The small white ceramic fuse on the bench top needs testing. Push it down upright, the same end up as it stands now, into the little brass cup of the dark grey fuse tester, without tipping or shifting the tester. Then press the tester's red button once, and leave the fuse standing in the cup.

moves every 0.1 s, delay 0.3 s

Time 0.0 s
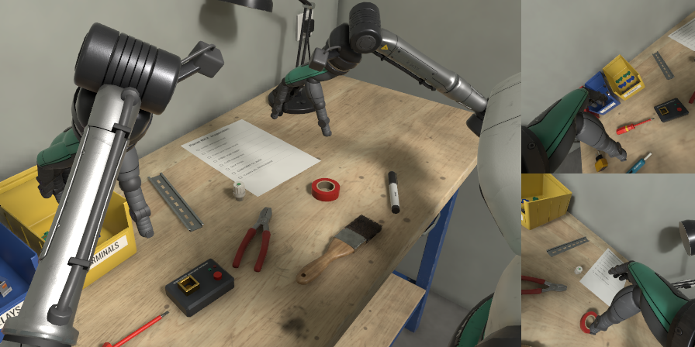C535 R517607447501600500423501563096t515488623i521606624m504606625r487607622l472604602e609601438 L455582353499600500578500437096t515512623i521394624m504394625r487393622l472396602e469575264

hold
R495502500t500506501i500494501m500494500r500494500l500496502
R487506501t500511501i500489501m500488500r500488500l500491504
R475512502t500511501i500488501m500488500r500488500
R464517503t500512500i500488500m500488500r500488500
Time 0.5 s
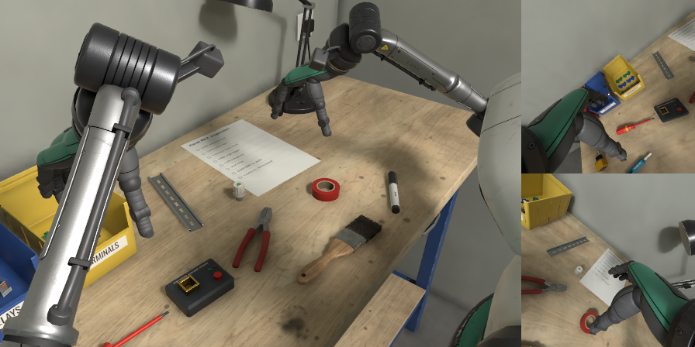C535 R516607447500600500423500563096t515489623i521604625m504605625r487605622l472603603e608601438 L455582353499600500578500437096t515512623i521394624m504394625r487393622l472396602e469575264

R457521503t500512500i500489500m500488500r500488500l501495503
R454522503t500512500i500489500m500488500r500488500l501490503
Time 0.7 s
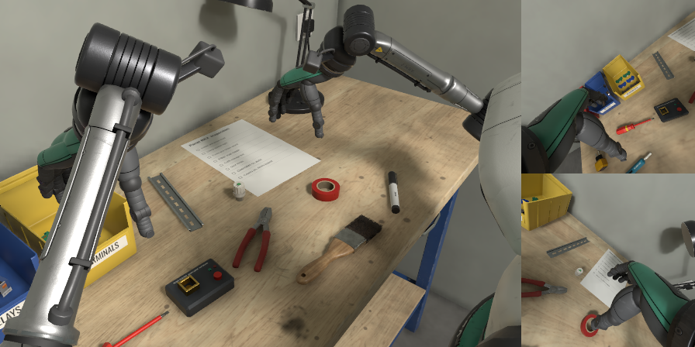C535 R512609447501600500423501563082t515498624i521595626m504596625r488596622l472597606e605602438 L455582353499600500578500437096t515512623i521394624m504394625r487393622l472396602e469575264

R457526503t500512500i500489500m500488500r500488500l500488503
R463530502t500505500i500498500m500499500r500495500l500490501
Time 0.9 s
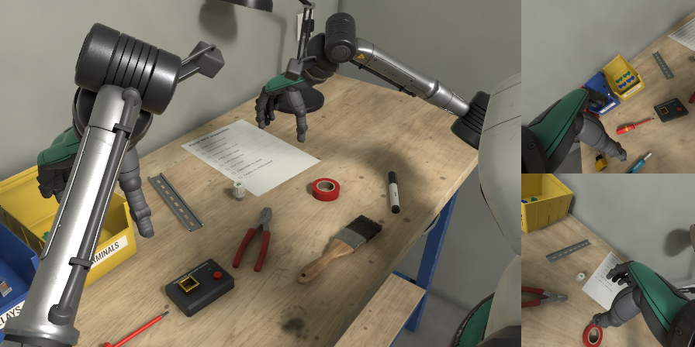C535 R503613448501600499423501563068t515505624i521587626m504589625r488589622l472595607e598603437 L455582353499600500578500437096t515512623i521394624m504394625r487393622l472396602e469575264

R473534502t501514498i500494499m500497499r500496500l500493500
R482537502t500501500i500497500m500497500l500497500
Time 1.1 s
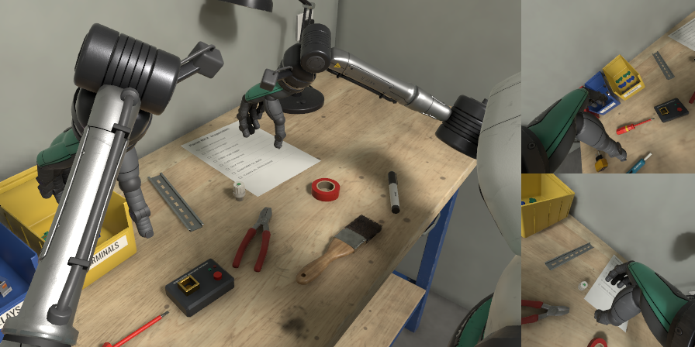C535 R496617449501600499422501563057t515510624i521582626m504583625r488583622l473589609e594604437 L455582353499600500578500437096t515512623i521394624m504394625r487393622l472396602e469575264

R490534501t500504500i500496500m500497500l500498500
R496527500t501513498i500490499m500493499
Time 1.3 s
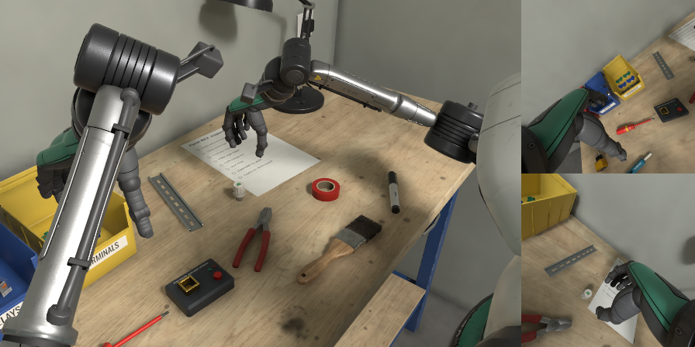C535 R489623449501600499422501563050t515515624i521580626m504581625r488579622l472582609e588605435 L455582353499600500578500437096t515512623i521394624m504394625r487393622l472396602e469575264

R499516500t500498500i500501500m500499500
Ri500503500
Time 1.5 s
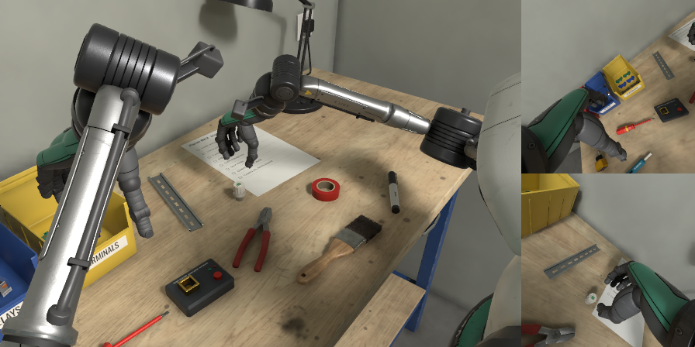C535 R486631449501600500423501563042t515519624i521576625m504578625r488577622l472580609e586608434 L455582353499600500578500437096t515512623i521394624m504394625r487393622l472396602e469575264

Rt499491501
hold
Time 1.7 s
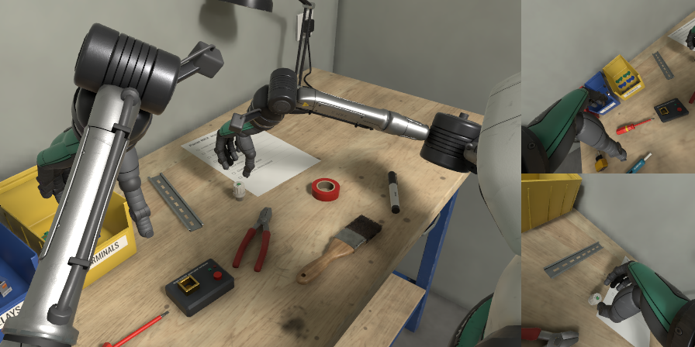C535 R485636449501600500422501563031t516526623i521571625m504574625r488577622l472579609e587610434 L455582353499600500578500437096t515512623i521394624m504394625r487393622l472396602e469575264

hold
R500505500
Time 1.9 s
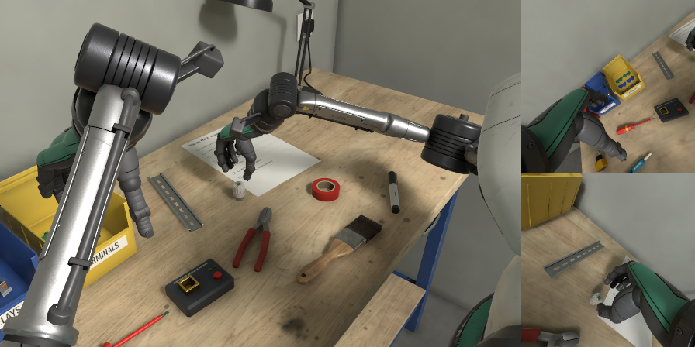C535 R485637449501600500422501563042t515519624i521576625m504576625r488577622l472579609e587611434 L455582353499600500578500437096t515512623i521394624m504394625r487393622l472396602e469575264

R500513501
R499519501
R499519500
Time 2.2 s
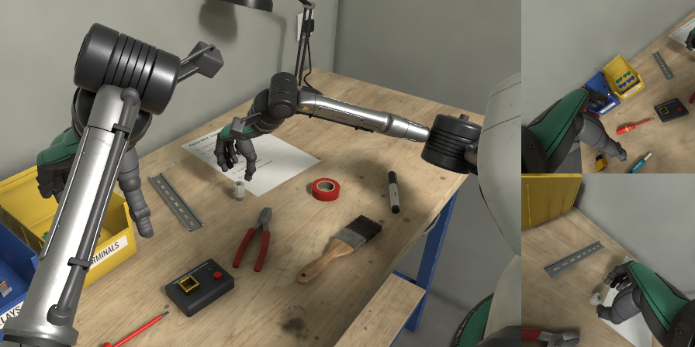C535 R485637449501600500423501563044t515518624i521576625m504576625r488577622l472579609e587611434 L455582353499600500578500437096t515512623i521394624m504394625r487393622l472396602e469575264

R499517499
R500514500
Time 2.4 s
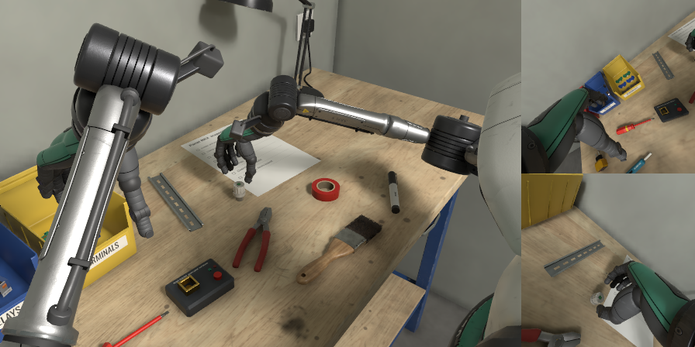C535 R485640450501600500422501563044t515518624i521576625m504576625r488577622l472579609e587612433 L455582353499600500578500437096t515512623i521394624m504394625r487393622l472396602e469575264

R501510500
R501505500
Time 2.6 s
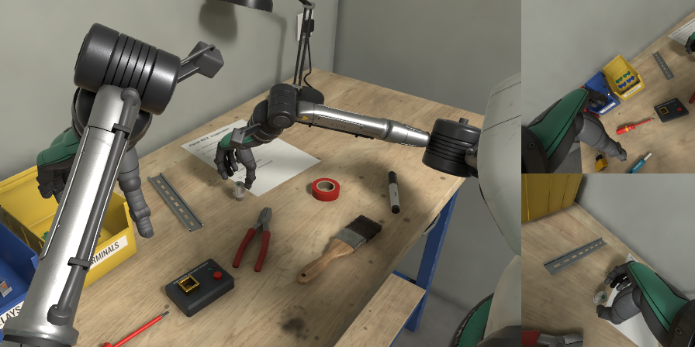C535 R485644449501600500423501563044t515518624i521576625m504576625r488577622l472579609e588613433 L455582353499600500578500437096t515512623i521394624m504394625r487393622l472396602e469575264

hold
hold
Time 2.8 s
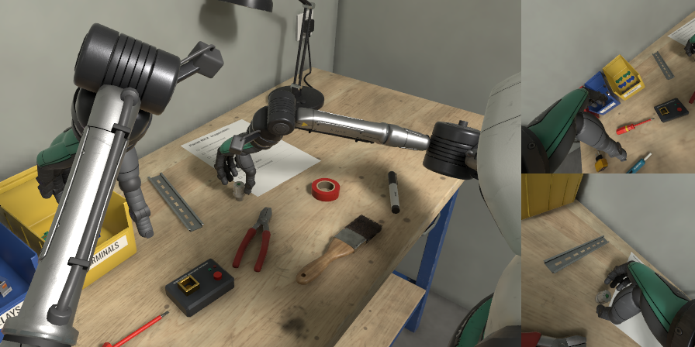C535 R485647450501600500423501563044t515518624i521576625m504576625r488577622l472579609e588614433 L455582353499600500578500437096t515512623i521394624m504394625r487393622l472396602e469575264

hold
Rt500501500r500499500
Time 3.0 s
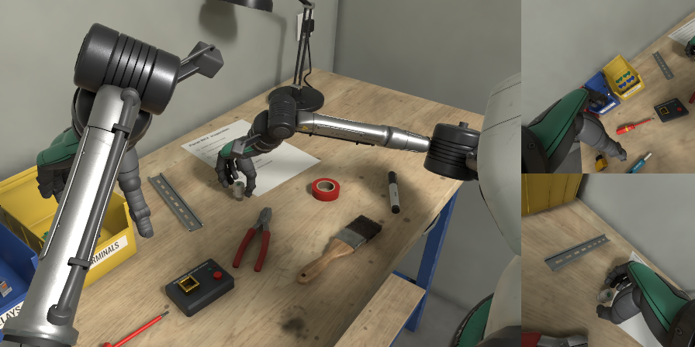C535 R485648449501600500423501563044t515518624i521576625m504576625r488577622l472579609e588614433 L455582353499600500578500437096t515512623i521394624m504394625r487393622l472396602e469575264

Rt500505500i500495500m500495500r500495500l500495500
Rr500495500
Rt500504500i500495500m500495500r500495500l500495500
Rt500504500i500495500m500495500r500495500l500495500
Ri500495500m500495500r500495500l500495500
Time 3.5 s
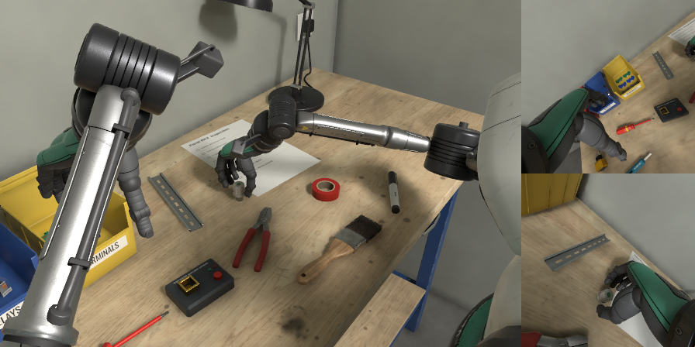C535 R485648450501600500423501563041t515519624i521575625m504575625r488576622l472578609e588614433 L455582353499600500578500437096t515512623i521394624m504394625r487393622l472396602e469575264

Rt500503500i500495500m500495500r500495500l500495500
Rt500504500i500495500m500495500r500495500l500495500
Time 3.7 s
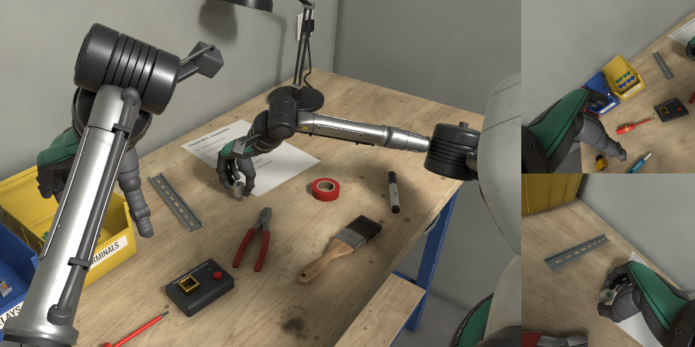C535 R485648450501600500423501563034t515522624i521572625m504571625r488572622l472574609e588614433 L455582353499600500578500437096t515512623i521394624m504394625r487393622l472396602e469575264

Ri500495500m500495500r500495500l500495500
Rt500504500i500495500m500495500r500495500l500495500
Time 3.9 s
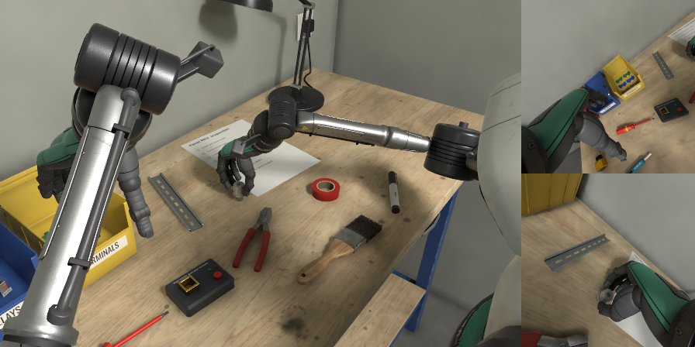C535 R485648450501600500423501563029t515524624i521568625m504568625r488569622l472571609e588614433 L455582353499600500578500437096t515512623i521394624m504394625r487393622l472396602e469575264

Rt500504500i500495500m500495500r500495500l500495500
Rt499500500i500495500m500499500r500495500l500494500
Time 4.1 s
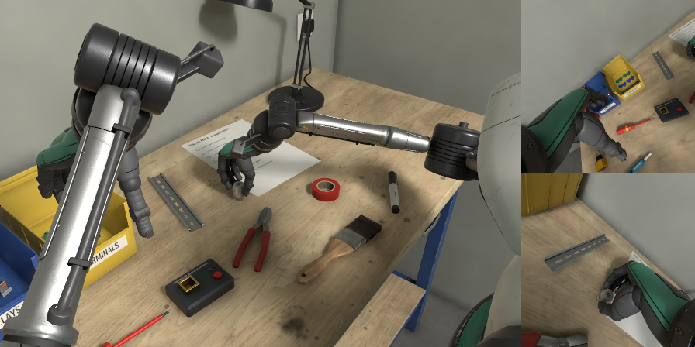C535 R485648450501600500423501563023t515527624i521565625m504564625r488565622l472567609e588614433 L455582353499600500578500437096t515512623i521394624m504394625r487393622l472396602e469575264

Rt500502500i500499500r500495500l500494500
Rt500507498i500498499m500498499
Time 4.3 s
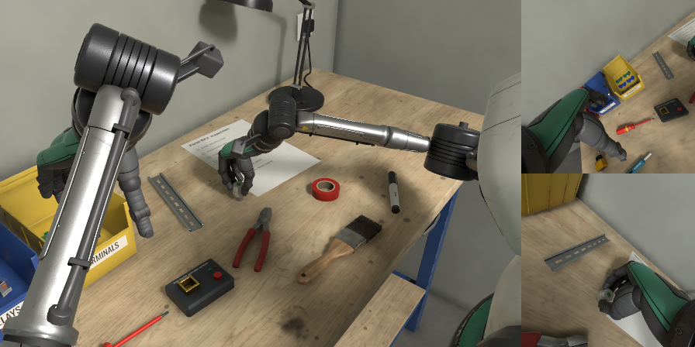C535 R485648450501600500423501563020t515528624i521562625m504562625r488563622l472565609e588614433 L455582353499600500578500437096t515512623i521394624m504394625r487393622l472396602e469575264

Rt501509498
R500493500t500506498
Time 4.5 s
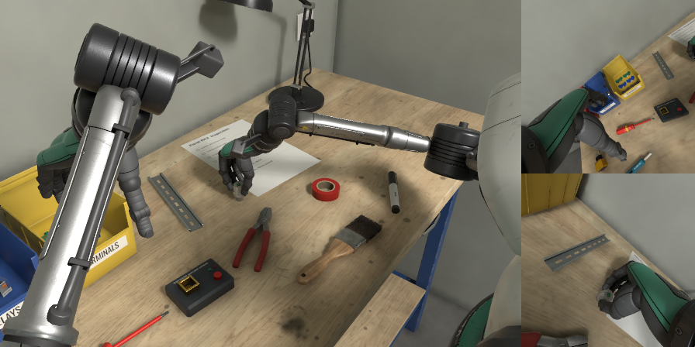C535 R485648450500600500423501563019t515527625i521560626m504561626r488559622l472560609e588614433 L455582353499600500578500437096t515512623i521394624m504394625r487393622l472396602e469575264

R500482500t500506499i500496499m500496499r500498500e497497500
R499470496
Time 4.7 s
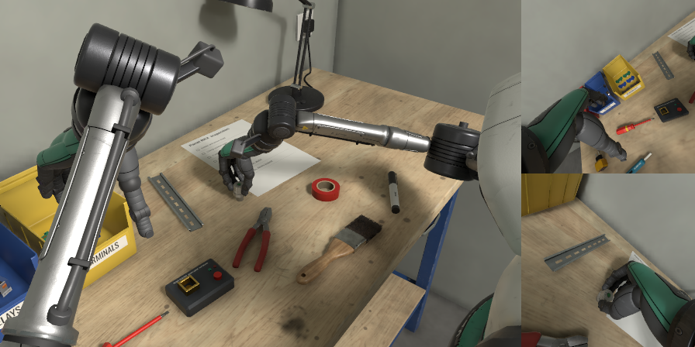C535 R485648449501600500423501563017t515529624i521561626m504562626r488556622l472557609e588614433 L455582353499600500578500437096t515512623i521394624m504394625r487393622l472396602e469575264

R498464491
R495467479500498500500
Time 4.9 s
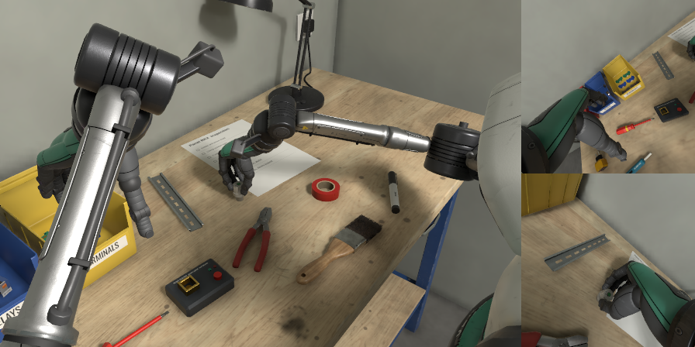C535 R485646450501600500423501563017t515529624i521561626m504562626r488556622l472557609e588614433 L455582353499600500578500437096t515512623i521394624m504394625r487393622l472396602e469575264

R491479465500495500500
R488491452500492500500
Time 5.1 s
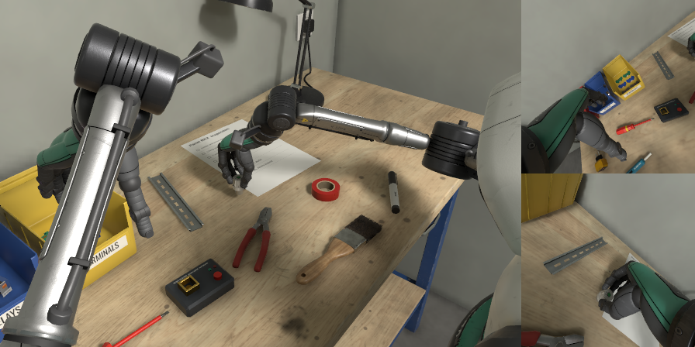C535 R485640449500600500422501563017t515529624i521560625m504561626r488555622l472557609e586611433 L455582353499600500578500437096t515512623i521394624m504394625r487393622l472396602e469575264

R486497445500491500500
R485499443500492500500
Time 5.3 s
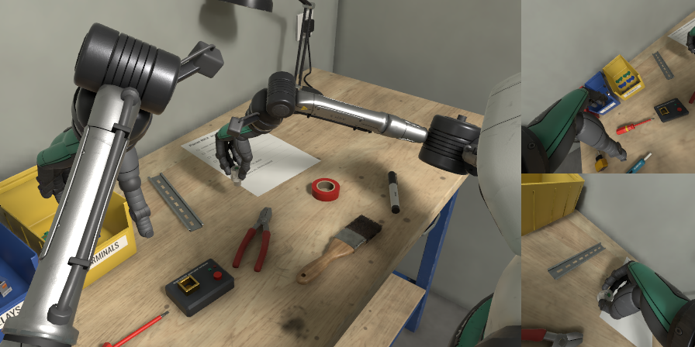C535 R484633444500600500421500562017t515529625i521560625m504561626r488554622l472557609e584610433 L455582353499600500578500437096t515512623i521394624m504394625r487393622l472396602e469575264

R485500443500492500500e477504488
R485500443500492500500e476505486
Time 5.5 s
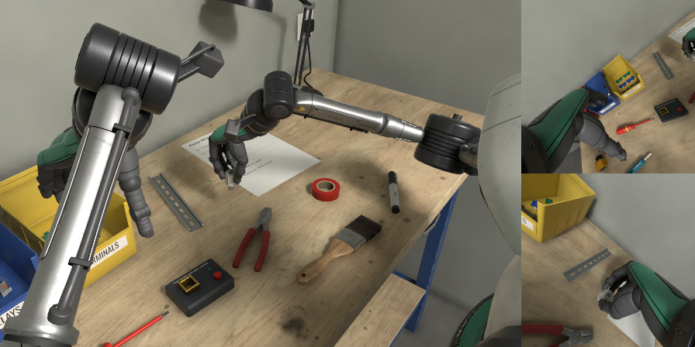C535 R482632437500600500419500558017t515529625i521560625m504561626r488554622l472557609e582610432 L455582353499600500578500437096t515512623i521394624m504394625r487393622l472396602e469575264

R485500442500491500500
R485500442500491500500
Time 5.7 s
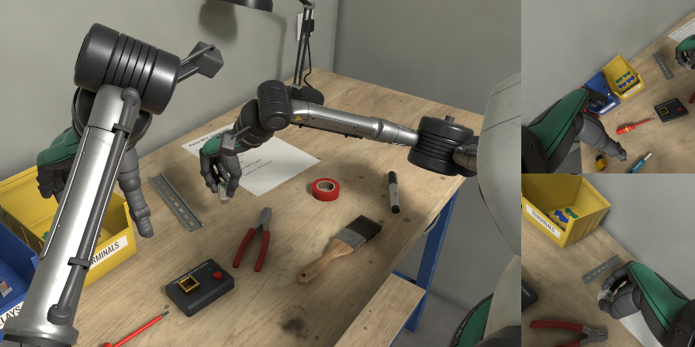C535 R478632422500600500415500552017t515529625i521560625m504561626r488554622l472557609e576610429 L455582353499600500578500437096t515512623i521394624m504394625r487393622l472396602e469575264

R485500443500492500500
R486500448500492500500
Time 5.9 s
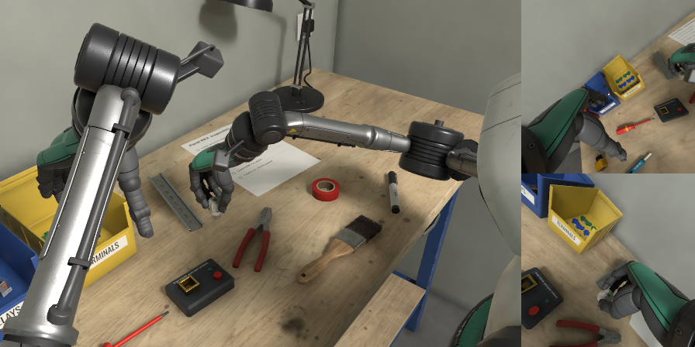C535 R475632413500600500413500549017t515529625i521560625m504561626r488554622l472557609e574611428 L455582353499600500578500437096t515512623i521394624m504394625r487393622l472396602e469575264

R488500455500492500500e479501482
R492504468
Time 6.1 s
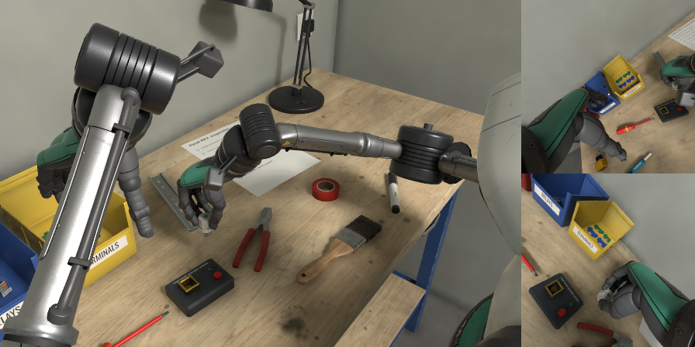C535 R472632402500600500410500543017t515529625i521560625m504561626r488554622l472557609e568611425 L455582353499600500578500437096t515512623i521394624m504394625r487393622l472396602e469575264

R496510481499498500500
R498510492
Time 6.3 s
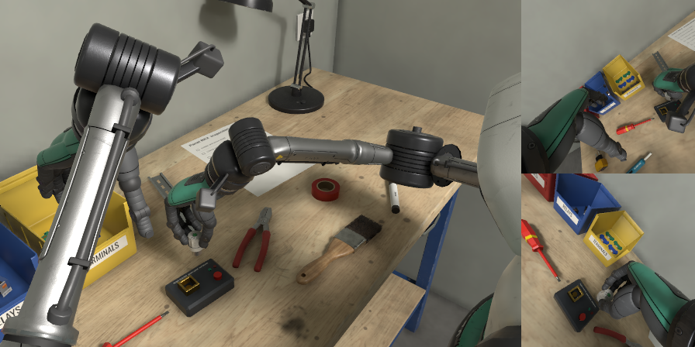C535 R468632388500600500407500537017t515529625i521560625m504561626r488554622l472557609e561610419 L455582353499600500578500437096t515512623i521394624m504394625r487393622l472396602e469575264

R499505497
hold
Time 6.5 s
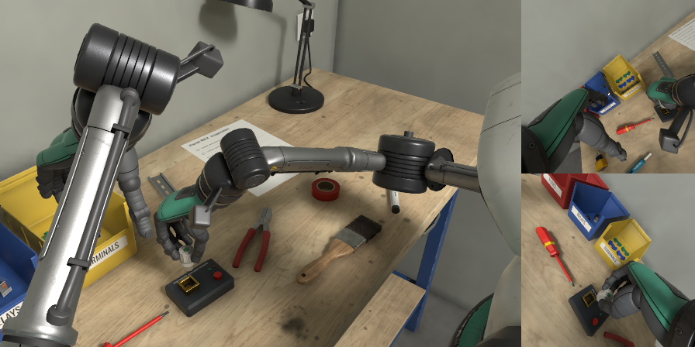C535 R467632383500600500406500534017t515529625i521560625m504561626r488554622l472557609e559611418 L455582353499600500578500437096t515512623i521394624m504394625r487393622l472396602e469575264

R501500500
hold
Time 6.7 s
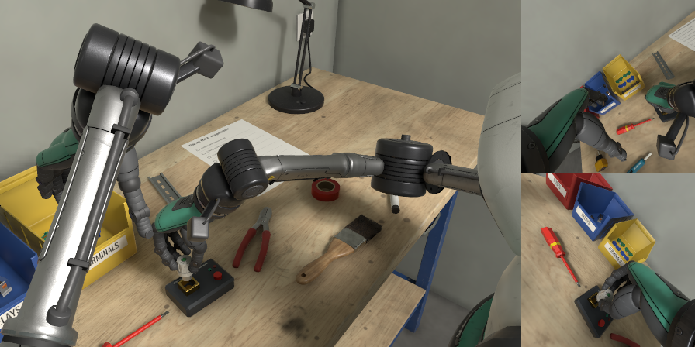C535 R467635381500600500406500533017t515529625i521560625m504561626r488554622l472557609e559612417 L455582353499600500578500437096t515512623i521394624m504394625r487393622l472396602e469575264

R501501501
R502502501
R502504501
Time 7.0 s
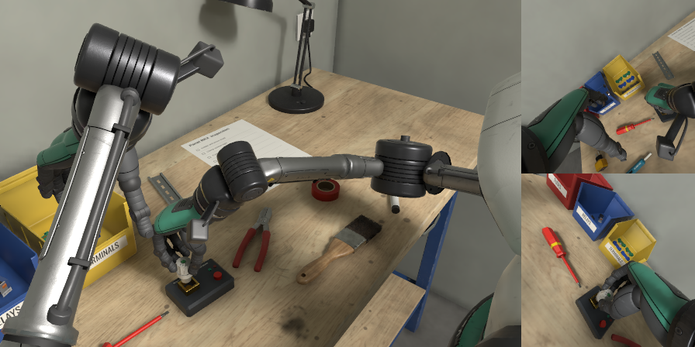C535 R467635381500600500406500533017t515529625i521560625m504561626r488554622l472557609e559612417 L455582353499600500578500437096t515512623i521394624m504394625r487393622l472396602e469575264

R502504500
R501503500
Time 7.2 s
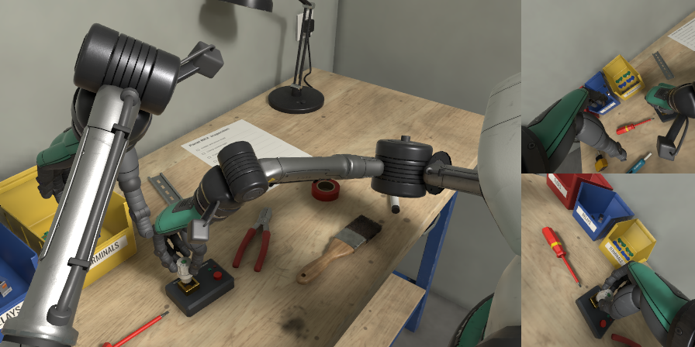C535 R467635381500600500406500534017t515529625i521560625m504561626r488554622l472557609e559612417 L455582353499600500578500437096t515512623i521394624m504394625r487393622l472396602e469575264

hold
hold
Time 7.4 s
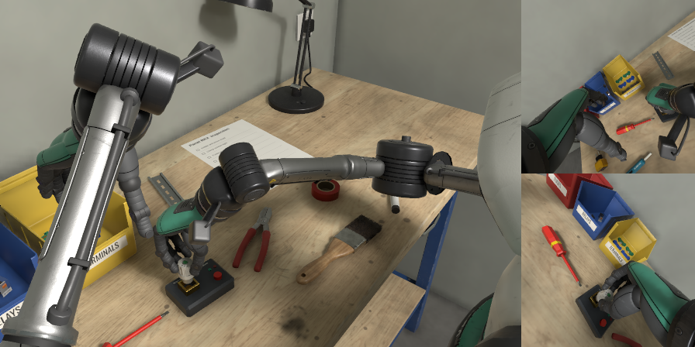C535 R467636381500600500406500534017t515529625i521560625m504561626r488554622l472557609e560613417 L455582353499600500578500437096t515512623i521394624m504394625r487393622l472396602e469575264

hold
R500500499
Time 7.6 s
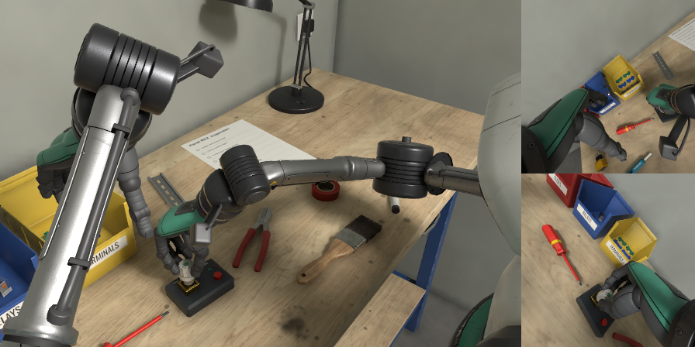C535 R467637381500600500406500534017t515529625i521560625m504561626r488554622l472557609e560613417 L455582353499600500578500437096t515512623i521394624m504394625r487393622l472396602e469575264

hold
R500501499
R500503500
R500505500
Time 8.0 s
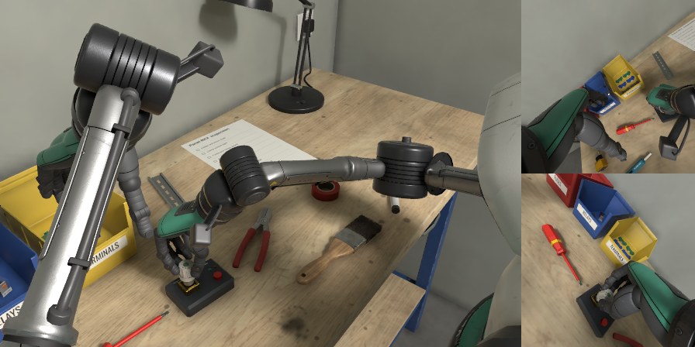C535 R467637381500600500406500534017t515529625i521560625m504561626r488554622l472557609e560613417 L455582353499600500578500437096t515512623i521394624m504394625r487393622l472396602e469575264

R500506500
R500506500
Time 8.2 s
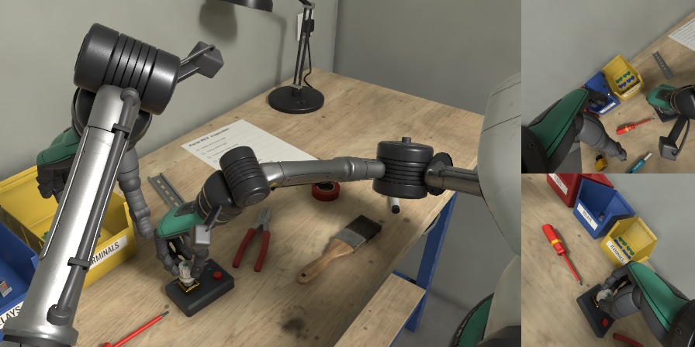C535 R467638381500600500406500533017t515529625i521560625m504561626r488554622l472557609e560613417 L455582353499600500578500437096t515512623i521394624m504394625r487393622l472396602e469575264

R500506500
hold
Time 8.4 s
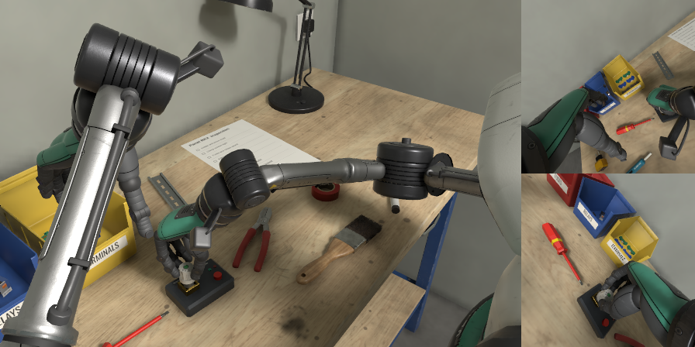C535 R467639381500600500406500533017t515529625i521560625m504561626r488554622l472557609e560614417 L455582353499600500578500437096t515512623i521394624m504394625r487393622l472396602e469575264

Rt501507498i499497499
hold
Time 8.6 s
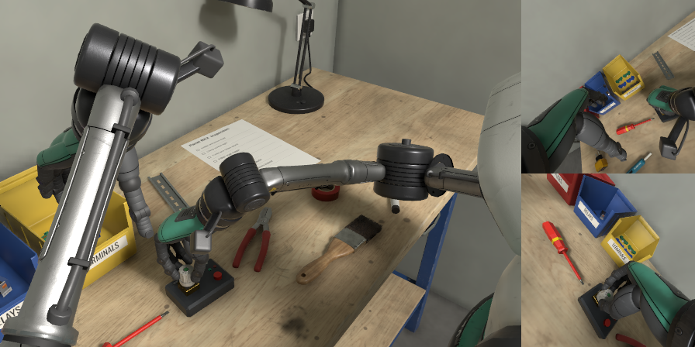C535 R467640381500600499406500533017t515529625i521560625m504561626r488554622l472557609e560614417 L455582353499600500578500437096t515512623i521394624m504394625r487393622l472396602e469575264

hold
Rt500503499i500498499m500498499
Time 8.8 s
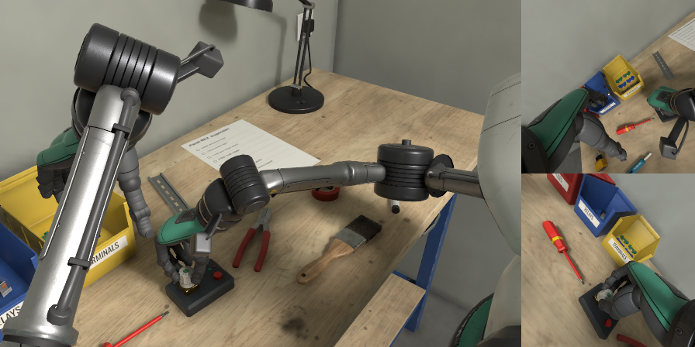C535 R467641381500600499406500533017t515529625i521560625m504561626r488554622l472557609e560614417 L455582353499600500578500437096t515512623i521394624m504394625r487393622l472396602e469575264

Rt499500500i501500500m501500500
Rt500499500i500501500m500501500r500501500l500501500
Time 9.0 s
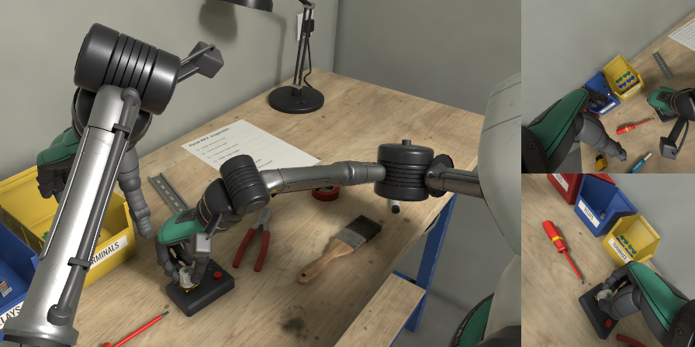C535 R467641381500600500406500533016t516529624i521560625m504561626r488554622l472557609e560614417 L455582353499600500578500437096t515512623i521394624m504394625r487393622l472396602e469575264

Rt500499500i500502500m500502500r500502500l500502500
Rt500498500i500503500m500503500r500503500l500503500
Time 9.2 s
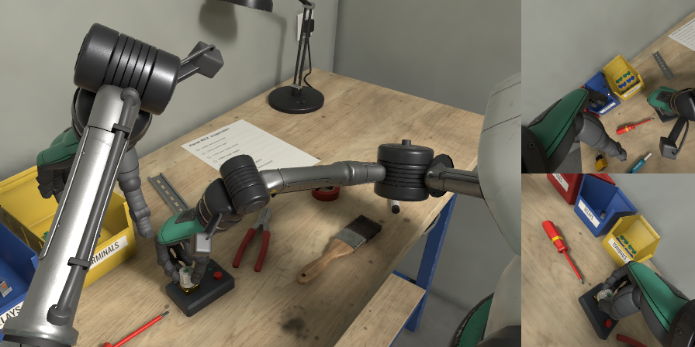C535 R467641381500600500406500533017t516528624i521560625m504561626r488554622l472557609e560614417 L455582353499600500578500437096t515512623i521394624m504394625r487393622l472396602e469575264

Rt500497500i500503500m500503500r500504500l500504500
Rt500493500i500509500m500509500r500511500l501509500
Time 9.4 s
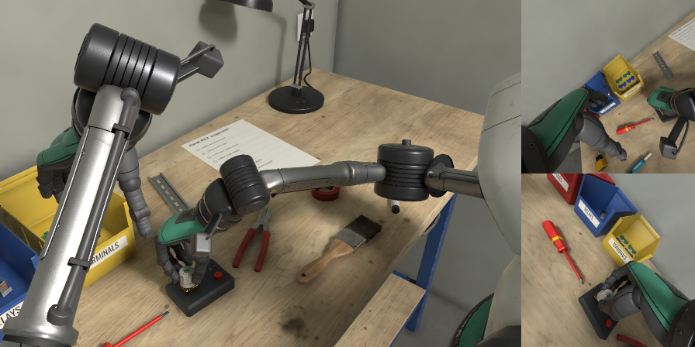C535 R467641381500600500406500534020t516527624i521561625m504562626r488555622l472558609e560614417 L455582353499600500578500437096t515512623i521394624m504394625r487393622l472396602e469575264

Rt500490500i500513500m500512500r500515500l500514501
Rt500493500l499515500
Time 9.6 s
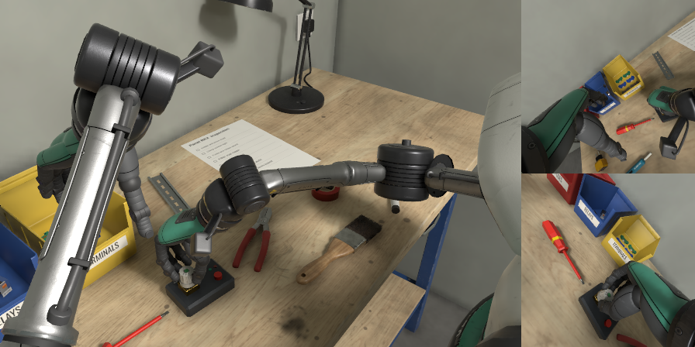C535 R467641381500600500406500534023t515526624i521563625m504564626r488557622l472560609e560614417 L455582353499600500578500437096t515512623i521394624m504394625r487393622l472396602e469575264

Rr500510500l500510500
Rr500507500l501506499
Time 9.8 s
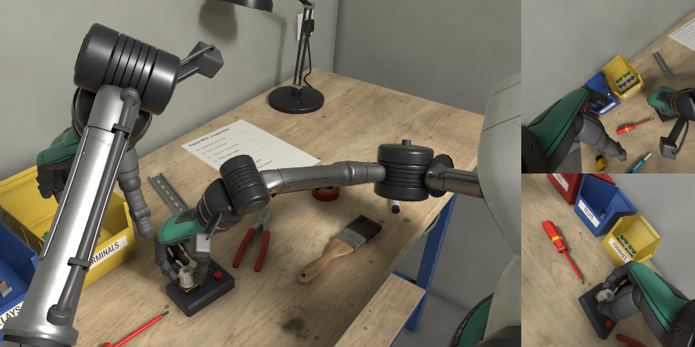C535 R467641381500600500406500534031t515522624i521568625m504569626r488563622l472565609e560614417 L455582353499600500578500437096t515512623i521394624m504394625r487393622l472396602e469575264

Rr500504500
hold
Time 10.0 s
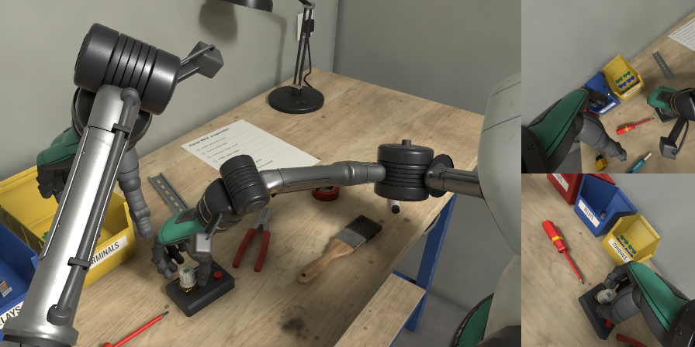C535 R467641381500600500406500533043t515517624i521576625m504576626r488573622l472576610e560614417 L455582353499600500578500437096t515512623i521394624m504394625r487393622l472396602e469575264

hold
R501495500
